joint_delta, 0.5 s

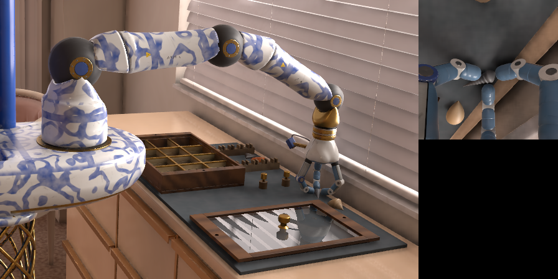R joints 3 77 -1 43 1 61 -3, 693 -41 12, 0 0 -100, 100 -1 0, 22, tips 0 -19 133, 16 9 133, -16 9 133. Torso joints 539. Base. Camera -343 -1397 614, 45 85 -27, 89 -45 7

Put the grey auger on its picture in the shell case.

R500505500497500496500493t500505500i496498500m504498500 B500500500
